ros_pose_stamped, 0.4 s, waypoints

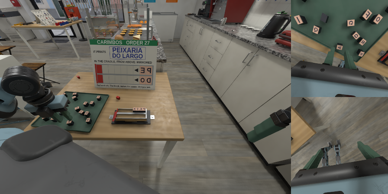R 400 -220 214, 0 0 -100, 0 -100 0, 110. L 280 462 61, 1 1 -100, 59 -81 0, 30. Base. Camera 211 33 439, 64 29 -71, 41 -91 0
right_pose: {position: {x: 0.4001, y: -0.2196, z: 0.2144}, orientation: {x: 1.000, y: 0.000, z: -0.001, w: 0.001}}
right_gripper: {position: 0.1100}
left_pose: {position: {x: 0.2805, y: 0.4623, z: 0.0609}, orientation: {x: -0.950, y: -0.311, z: -0.006, w: 0.001}}
left_gripper: {position: 0.0301}
base: {forward: 0.0000, left: 0.0000, turn_left: 0.000}

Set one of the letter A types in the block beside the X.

right_pose: {position: {x: 0.4003, y: -0.2197, z: 0.2142}, orientation: {x: 1.000, y: 0.000, z: -0.001, w: 0.001}}
left_pose: {position: {x: 0.2803, y: 0.4628, z: 0.0288}, orientation: {x: -0.951, y: -0.310, z: -0.006, w: 0.001}}
